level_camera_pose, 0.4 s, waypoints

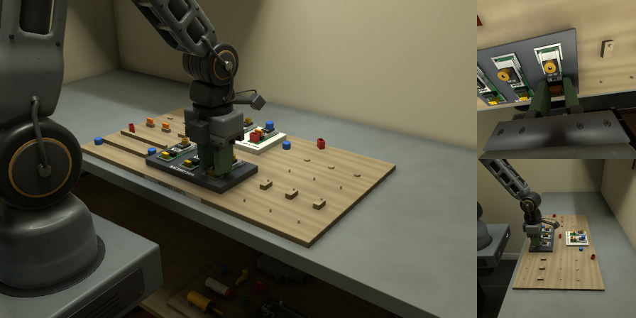R -47 374 768, 1 100 2, 77 0 -64, 25. Base. Camera 426, -1 43 90, 100 2 0
R488594442501600502577500436025 B500500500

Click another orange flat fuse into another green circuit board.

R487587444501600502577500437025
